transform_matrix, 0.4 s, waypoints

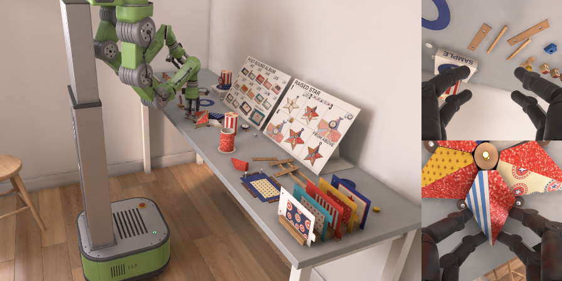R 408 31 31, 1 -2 -100, -60 -80 1, 42, tips 18 -30 146, 18 28 146, -18 13 146, -18 -13 146. L 495 383 184, 52 22 -82, -45 89 -4, 56, tips 18 36 147, 18 -36 147, -18 -35 147, -18 36 147. Base. Camera -256 -1632 763, 38 81 -44, 91 -41 4
right matrix: 0.799 -0.601 0.008 0.408 -0.601 -0.799 -0.016 0.031 0.016 0.008 -1.000 0.031; gripper: 0.042; thumb: 0.018 -0.030 0.146; index: 0.018 0.028 0.146; middle: -0.018 0.013 0.146; ring: -0.018 -0.013 0.146
left matrix: -0.726 -0.449 0.521 0.495 -0.391 0.892 0.225 0.383 -0.566 -0.040 -0.824 0.184; gripper: 0.056; thumb: 0.018 0.036 0.147; index: 0.018 -0.036 0.147; middle: -0.018 -0.035 0.147; ring: -0.018 0.036 0.147
base: 0.000 0.000 0.000

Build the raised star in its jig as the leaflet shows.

right matrix: 0.795 -0.606 0.005 0.407 -0.606 -0.795 -0.022 0.030 0.018 0.014 -1.000 0.022; gripper: 0.028; thumb: 0.018 -0.021 0.144; index: 0.018 0.015 0.143; middle: -0.018 0.000 0.141; ring: -0.018 0.000 0.141
left matrix: -0.735 -0.443 0.513 0.495 -0.384 0.896 0.223 0.383 -0.559 -0.033 -0.829 0.184
base: 0.000 0.001 0.000
